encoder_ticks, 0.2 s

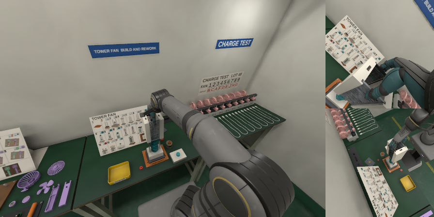R joints -26 -14 -20 112 -11 44 9, 457 21 375, 2 -1 -100, 100 1 2, 58, tips 13 1 106, 19 71 106, 6 71 106. Torso joints 569. Base. Camera 20 128 776, 75 -29 -60, -36 -93 0
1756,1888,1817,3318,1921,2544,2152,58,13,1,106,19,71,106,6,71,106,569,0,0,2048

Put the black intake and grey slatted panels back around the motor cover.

1758,1889,1816,3336,1920,2525,2153,43,14,39,101,18,50,103,5,51,101,569,0,0,2048
